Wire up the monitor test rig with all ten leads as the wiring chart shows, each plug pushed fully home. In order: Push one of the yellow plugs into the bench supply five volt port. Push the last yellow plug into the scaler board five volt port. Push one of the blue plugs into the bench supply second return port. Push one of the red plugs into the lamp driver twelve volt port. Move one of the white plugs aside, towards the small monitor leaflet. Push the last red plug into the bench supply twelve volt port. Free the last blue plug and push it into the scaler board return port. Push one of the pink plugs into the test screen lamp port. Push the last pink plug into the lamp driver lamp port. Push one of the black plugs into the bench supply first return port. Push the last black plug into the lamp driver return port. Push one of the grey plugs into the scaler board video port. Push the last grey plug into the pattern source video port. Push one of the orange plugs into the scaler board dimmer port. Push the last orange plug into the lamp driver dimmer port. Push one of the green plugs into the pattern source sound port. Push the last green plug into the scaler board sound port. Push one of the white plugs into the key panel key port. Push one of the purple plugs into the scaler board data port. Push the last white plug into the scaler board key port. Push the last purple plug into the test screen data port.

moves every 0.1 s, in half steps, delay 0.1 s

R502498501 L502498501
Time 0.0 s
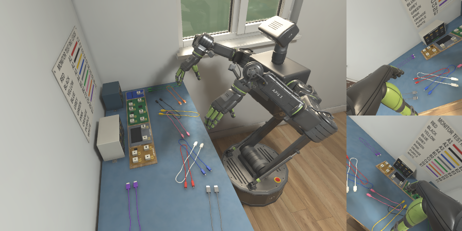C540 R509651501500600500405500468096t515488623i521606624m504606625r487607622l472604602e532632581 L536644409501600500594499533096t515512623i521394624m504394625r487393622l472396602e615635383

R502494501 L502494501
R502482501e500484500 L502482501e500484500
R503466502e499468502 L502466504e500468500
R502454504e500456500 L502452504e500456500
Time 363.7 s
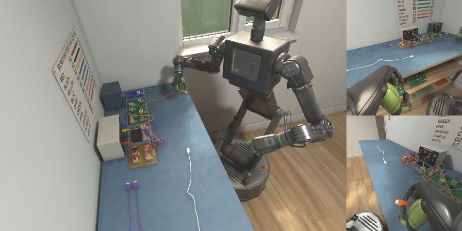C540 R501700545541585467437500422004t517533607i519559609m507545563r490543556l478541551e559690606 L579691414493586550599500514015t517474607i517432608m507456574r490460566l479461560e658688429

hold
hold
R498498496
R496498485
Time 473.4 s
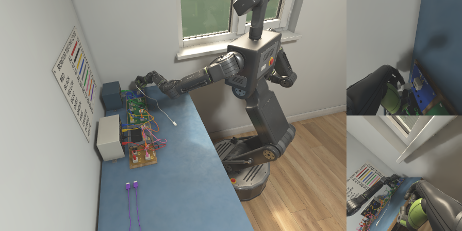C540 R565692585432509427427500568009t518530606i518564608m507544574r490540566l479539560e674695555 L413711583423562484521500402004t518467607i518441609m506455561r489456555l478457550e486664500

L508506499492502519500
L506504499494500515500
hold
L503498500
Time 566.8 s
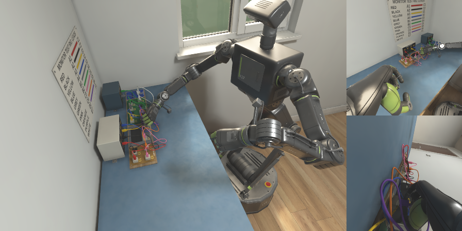C540 R432713487414546476520487403007t514532606i519562609m507546562r490543556l478542551e520679574 L538654389507587549599500487015t517474606i517432608m507456574r490460566l478461560e620654368

R502490501498500499500
Rt505522487i504477484
R506496502497500500500t504518490i503480488r500501499l500500499
R505496503497500500500t503514493i502484491m500500499
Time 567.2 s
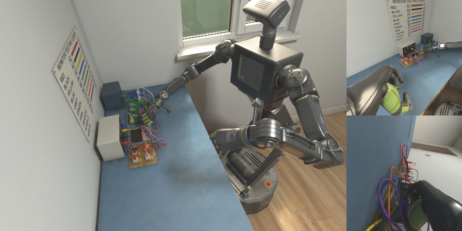C540 R432712487415546476520486403007t515532607i519562609m507546562r490543556l478542551e520678574 L537654389507587549599500487015t517474606i517432608m507456574r490460566l478461560e620654368

R503496502t504511494i502486492
Rt503512494
Rm500500501l500500501
R502498501
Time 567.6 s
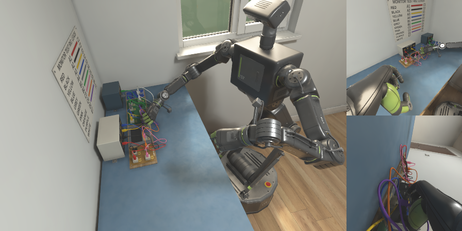C540 R433712487415546475520485403007t517531607i520561609m507546561r490544555l478542550e521679575 L538654389507587549599500487015t517474606i517432608m507456574r490460566l478461560e620654368

hold
hold
hold
R502498504
R502500504
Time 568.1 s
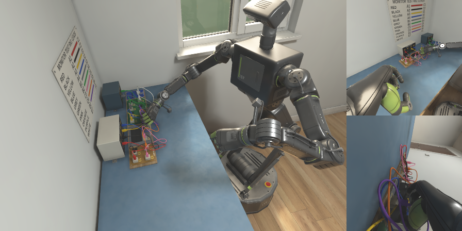C540 R433712487415546475520485403007t517531607i520561609m507546562r490544555l477542551e521679575 L538654389507587549599500487015t517474606i517432608m507456574r490460566l478461560e620654368

R502502501
hold
R503504502
R503506502
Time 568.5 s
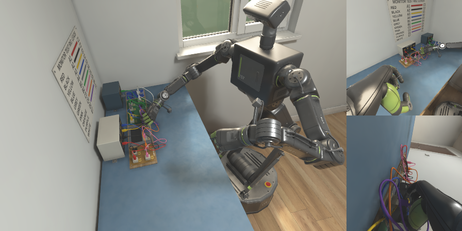C540 R433712488415546475520485403007t516531607i520561609m507546562r490544555l477542551e521679574 L538654389507587549599500487015t517474606i517432608m507456574r490460566l478461560e620654368

R502508501t503513494i501485492m500499500r500500501l501500500
R502506501t503515492i501483490
Rt504517491i501481488
Rt504520489i501479486
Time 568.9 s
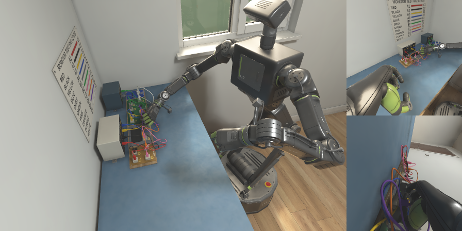C540 R433713488415546475520485403006t516532607i521561609m507545562r490544556l478542551e521680574 L538654389507587549599500487015t517474606i517432608m507456574r490460566l478461560e620654368

Rt505522487i502477484
Rt506524485i504475482
hold
hold
hold
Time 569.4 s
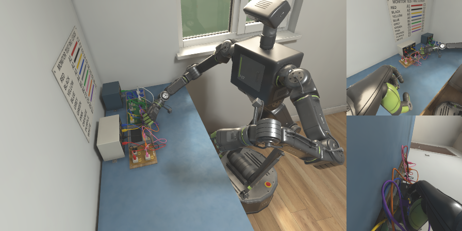C540 R433713488415546475520485403006t515532607i519562609m507545562r490544556l478542551e522680574 L538654389507587549599500487015t517474606i517432608m507456574r490460566l478461560e620654368

R502506501
R502508501
R502514504
R502516504
R502520504
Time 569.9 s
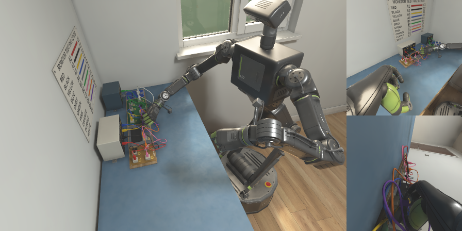C540 R433713488414545475520484403006t514532607i518562609m507545562r490544556l478542551e522681574 L538654389507587549599500487015t517474606i517432608m507456574r490460566l478461560e620654368

R502522504
R502522504
hold
hold
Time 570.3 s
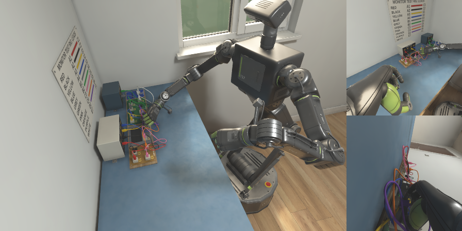C540 R433714488414545475520484403006t514532606i518562610m507545562r490544556l478542551e523682573 L538654389506587549599500487015t517474606i517432608m507456574r490460566l478461560e620654368

R499516504500500500500
R501514506
R500514507498500499500
R500514507497500500500
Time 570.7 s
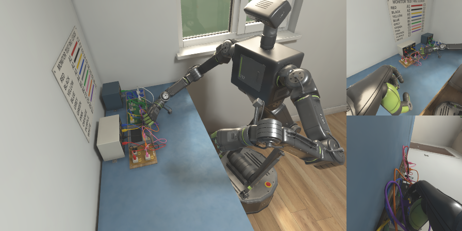C540 R433714488414544474520483404006t514532607i518562610m507545562r490544556l478542551e524683572 L538654389507587549599500487015t517474606i517432608m507456574r490460566l478461560e620654368

R501520506
R501524506
hold
R501524506
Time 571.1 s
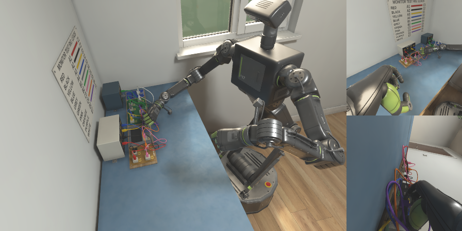C540 R433714488414543473521482404006t513532606i518562610m507545562r490544556l478542551e525685571 L538654389506587549599500487015t517474606i517432608m507456574r490460566l478461560e620654368

R501522506
hold
hold
R501510506506500499500
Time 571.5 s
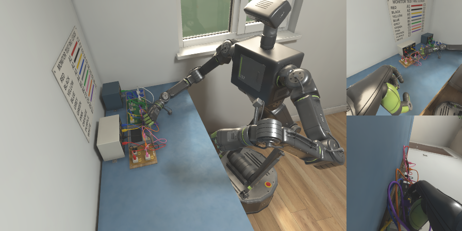C540 R433714488414543473521482404006t513532606i518562610m507545562r490544556l478542551e526685571 L538654389506587549599500487015t517474606i517432608m507456574r490460566l478461560e620654368

R499502504
R499496504506500499500
R499492504
R499490504
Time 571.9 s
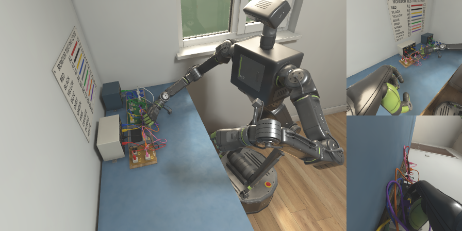C540 R433714488414545475521485403006t515532607i518562610m507545562r490544556l478542551e523682574 L537654389507587549599500487015t517474606i517432608m507456574r490460566l478461560e620654368

R500488503502500501500
Rt504521488i504478485r500500499
R500492503t502517491i503482489m500501499
Rt502515492i503483490
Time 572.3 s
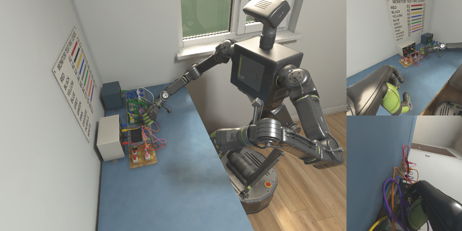C540 R433713488414544475521486403007t517531607i518561610m507545562r490544555l478542551e522680575 L538654389507587549599500487015t517474606i517432608m507456574r490460566l478461560e620654368

Rt501512494i502486492
Rm500500501
hold
R500496500503500502500
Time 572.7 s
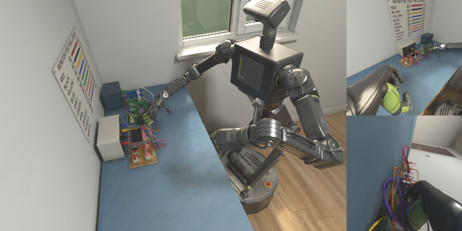C540 R433713488414544475521486403007t517531607i518561610m507546562r490544555l478542551e522680575 L538654389507587549599500487015t517474606i517432608m507456574r490460566l478461560e620654368

R500494500508500503500
R496494502509502501500
R492496504509502501500e496500495
R491498506e499504492
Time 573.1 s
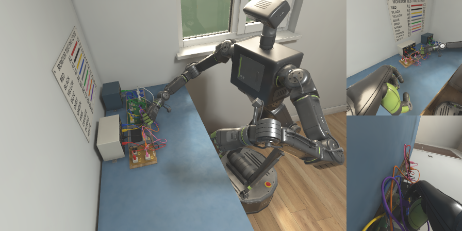C540 R432712489413544479520492402007t517531607i518561609m507546563r490544555l478542551e520678575 L538654389507587549599500487015t517474606i517432608m507456574r490460566l478461560e620654368

R490500507e496500495
R488496506
R488498506
R494498505
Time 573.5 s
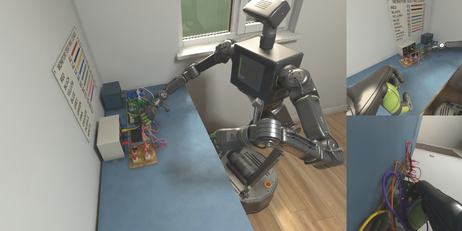C540 R429712490413545479520493402007t517531607i518561609m507546563r490544555l478542551e520678574 L538654389507587549599500487015t517474606i517432608m507456574r490460566l478461560e620655368

hold
hold
hold
R500492503
R502486504
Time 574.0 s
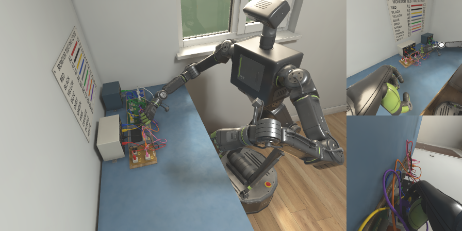C540 R429712490413545479520493402007t517531607i518561609m507546563r490544555l478542551e519678574 L538654389507587549599500487015t517474606i517432608m507456574r490460566l478461560e620655368

R509484504
R519488504
R523496499
R522502493
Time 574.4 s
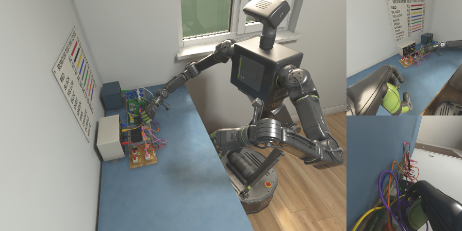C540 R431710491413545479520493402007t517531607i518561609m507546563r490544555l478542551e520677576 L538654389507587549599500487015t517474606i517432608m507456574r490460566l478461560e620655368

R515506489
R508512486
hold
hold
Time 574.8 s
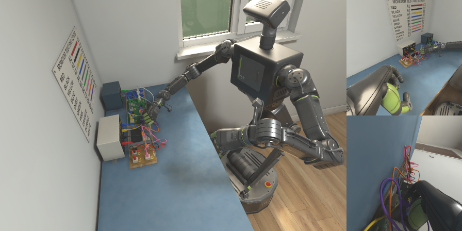C540 R433712488413545479520493402007t517531607i518561609m507546563r490544555l478542551e521679575 L538654389507587549599500487015t517474606i517432608m507456574r490460566l478461560e620655368

hold
hold
R500500500
R498500499
R494498498
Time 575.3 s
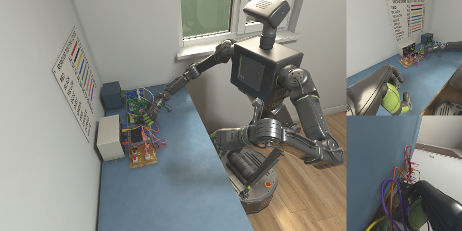C540 R433713488413545479520493402007t517531607i518561609m507546563r490544555l478542551e521679575 L538654389507587549599500487015t517474606i517432608m507456574r490460566l478461560e620655368

R488498499
R484498501e482482494
R485498504e483484496
R485498507e490494493
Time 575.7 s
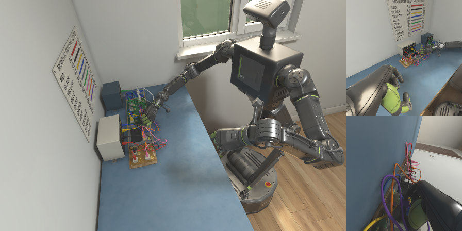C540 R430713488413545479520493402007t517531607i518561609m507546563r490544555l478542551e519677574 L538654389507587549599500487015t517474606i517432608m507456574r490460566l478461560e620654368

R488502504e495502489
R488502504
R492502504500498500500
hold
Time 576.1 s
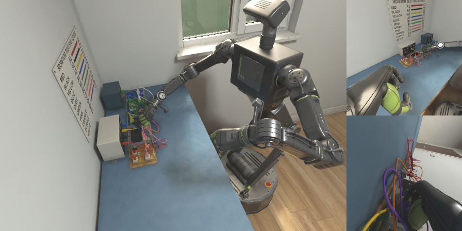C540 R427713489413545479520493402008t517531607i518561609m507546563r490544555l478542551e517677572 L538654389507587549599500487015t517474606i517432608m507456574r490460566l478461560e620654368

hold
hold
R503492502
R507486500
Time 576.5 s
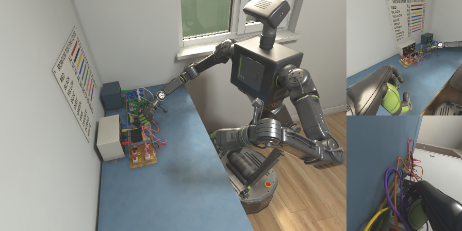C540 R427714489413545478521493402008t517531607i518561609m507546563r490544555l478542551e518677572 L538654389507587549599500487015t517474606i517432608m507456574r490460566l478461560e620654368

R514486500
R523492499
R527498497e510506510
R525500496
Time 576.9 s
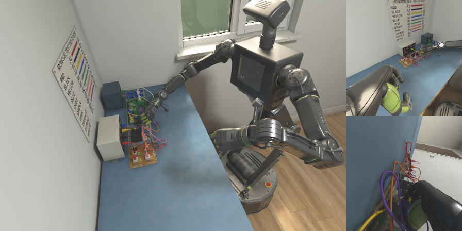C540 R431712489413545478521493402008t517531607i518561609m507546563r490544555l478542551e518676575 L538654389507587549599500487015t517474606i517432608m507456574r490460566l478461560e620654368

R517500497
R508498499
R506500499
hold
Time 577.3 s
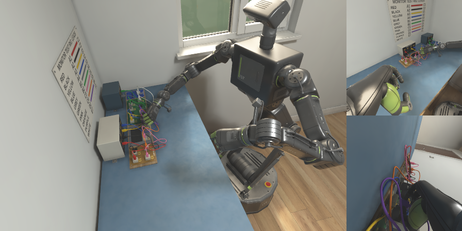C540 R433712488413545478521493402008t517531607i518561609m507546563r490544555l478542551e520677575 L538654389507587549599500487015t517474606i517432608m507456574r490460566l478461560e620655368

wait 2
R503498500
hold
R503500500
hold
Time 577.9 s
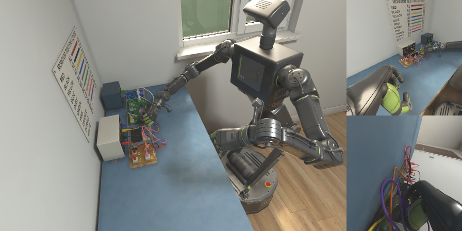C540 R433713488413545478521493402007t517531607i518561609m507546563r490544555l478542551e520677575 L538654389507587549599500487015t517474606i517432608m507456574r490460566l478461560e620655368

R503502502
R503504502
R502506501
R503506500t502514493i503485491
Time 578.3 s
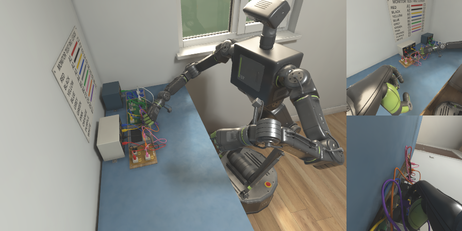C540 R433713488413544478521493402007t517531607i518561609m507546563r490544555l478542551e520677575 L538654389507587549599500487015t517474606i517432608m507456574r490460566l478461560e620655368

R504506501498500499500t503516491i504483489
Rt503519490i504481488
Rt504521488i505479486
Rt504523486i505477484
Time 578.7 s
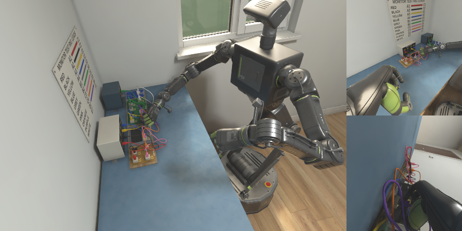C540 R433713488413544478521492402007t516531607i518561610m507546563r490544555l478542551e520677575 L538654389507587549599500487015t517474606i517432608m507456574r490460566l478461560e620655368

Rt505525485i506475482
R503508502
R502510504
R502514504498500499500
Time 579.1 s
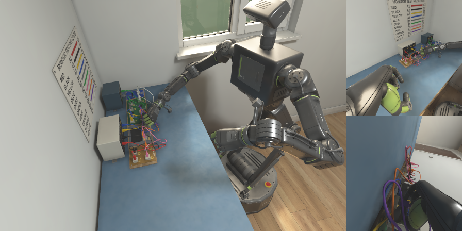C540 R433713488413544478521492402007t516531607i518561610m507546563r490544555l478542551e519677575 L538654389507587549599500487015t517474606i517432608m507456574r490460566l478461560e620655368

R502518504e506508495
R504520505498500499500e513518492
R505522503e513520492
R504522505e509514494
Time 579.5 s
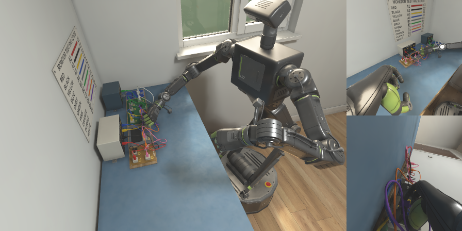C540 R433714488413543477521490403007t514531607i518561610m507546563r490544555l478542551e521679574 L538654389506587549599500487015t517474606i517432608m507456574r490460566l478461560e620654368

Re506510495
hold
hold
R502516504
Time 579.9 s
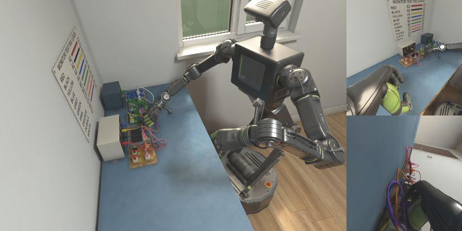C540 R434715488413543477521490403007t514532607i518562610m507546563r490544555l478542551e521679574 L538654389506587549599500487015t517474606i517432608m507456574r490460566l478461560e620654368

R502512504503500500500
R503512502
R503514502503500502500
R503520502
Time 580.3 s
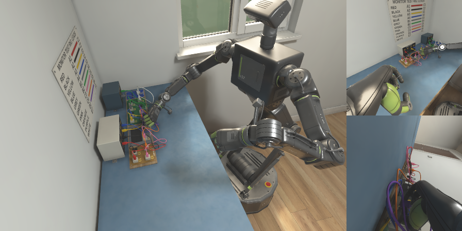C540 R434715488412543477521490403007t514532607i518561610m507546563r490544555l478542551e521679574 L538654389507587549599500487015t517474606i517432608m507456574r490460566l478461560e620654368

R505524503
hold
hold
R503518502504500491500
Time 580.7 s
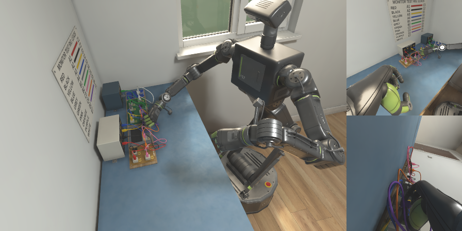C540 R434715487412541477521491403007t513532607i518562610m507546563r490544555l478542551e521680574 L538654389506587549599500487015t517474606i517432608m507456574r490460566l478461560e620654368

R500512503504500483500
R498512503503500482500e493498495
R498514503502500487500e501508491
R500520503
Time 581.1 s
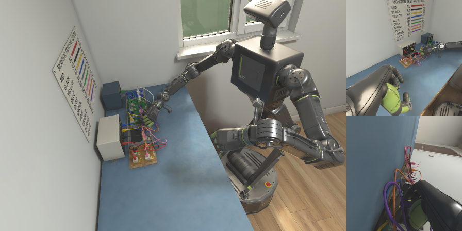C540 R433715487416549478520490402007t513532607i518562610m507546563r490544555l478542551e519678574 L538654389507587549599500487015t517474606i517432608m507456574r490460566l478461560e620654368

R502524504
hold
R505518503
hold
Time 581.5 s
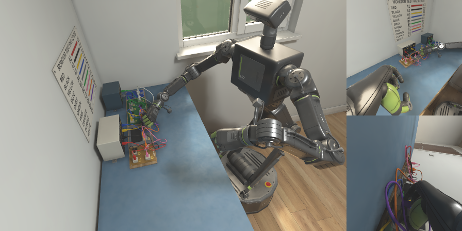C540 R433716487416550478519489402007t513532607i518561610m507546563r490544555l478542551e519678573 L538654389506587549599500487015t517474606i517432608m507456574r490460566l478461560e620654368

hold
R505518503502498494500
R505516503504498491500
R503510502509500494500
R503502502513500499500
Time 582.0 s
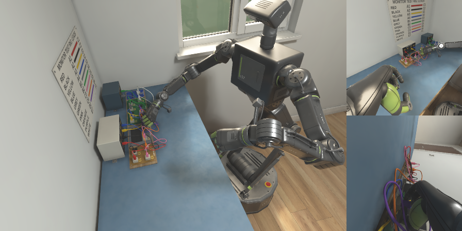C540 R433716487418553478520490402007t513532607i518561610m507546563r490544555l478542551e519678573 L538654389507587549599500487015t517474606i517432608m507456574r490460566l478461560e620654368

R503496502513500502500
R502490501513500502500
R500490503510500503500e494494498
Re494492501
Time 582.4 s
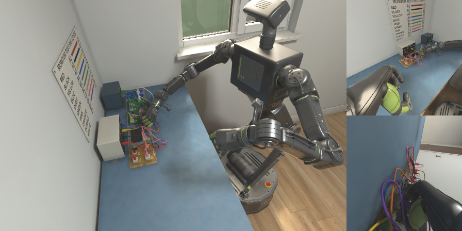C540 R433715487418554484520500402007t517531607i518561610m507546563r490544555l478542551e517676573 L537654389507587549599500487015t517474606i517432608m507456574r490460566l478461560e620654368

hold
hold
R503496502i505476483r499500500
R503498502t502519489i504482488m500499503r500498502l500499501
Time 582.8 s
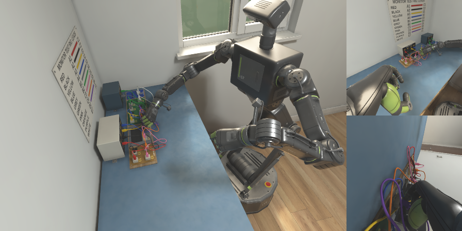C540 R433715488417554484520501402007t518531608i518561610m507546563r490544555l478542551e517676573 L538654389507587549599500487015t517474606i517432608m507456574r490460566l478461560e620654368

Rt500506497i501496495m500499506r500499503l501498505
Rt500496500i499506498m500499509r500496507l501499506
Rt500494500i499508498m500500506r500498508l501498507
R506496502t500493500i499507499m500500505
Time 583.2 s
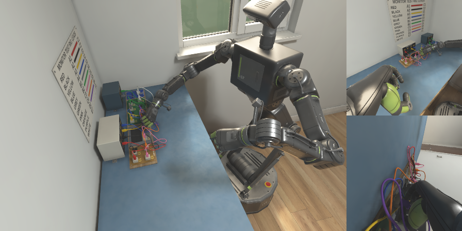C540 R433715488417554484520501402012t517528607i517566607m507544571r490540563l479540557e517676573 L538654389507587549599500487015t517474606i517432608m507456574r490460566l478461560e620654368

R509492504t500497499i500503500m500499503r500501503
R514488505r500500502l500500501
R523480506r500500501
R530478506t500501500i500499500
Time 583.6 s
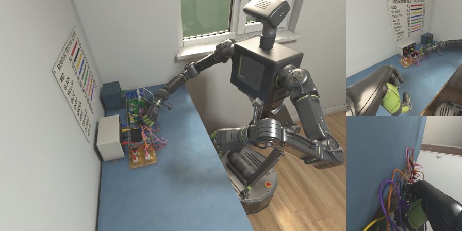C540 R435713488417554484520501402016t517525606i517569607m507543574r490540566l479539560e518676574 L538654389507587549599500487015t517474606i517432608m507456574r490460566l478461560e620654368

R521484505
hold
hold
hold
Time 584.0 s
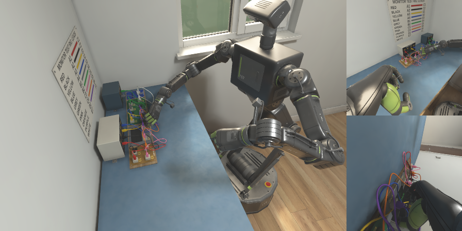C540 R438711489417554484520501402015t518526607i517568607m507543574r490540566l479539560e520676577 L538654389507587549599500487015t517474606i517432608m507456574r490460566l478461560e620654368

hold
R518476503t499494500i499506500
R537454504498500499500t498491500i499509500
R555436509495504487500
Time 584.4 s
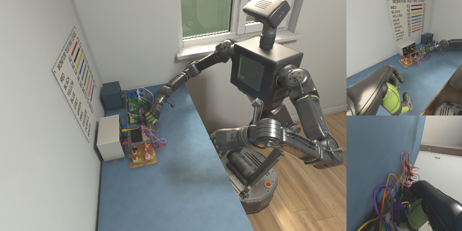C540 R441708489417554484520501402020t517523607i517571607m507543574r490540566l479539560e521676578 L537654389507587549599500487015t517474606i517432608m507456574r490460566l478461560e620654368

R567424513489506470500
R568422519485508455500t500499500
R560430526483512444500
R545434534484514437500
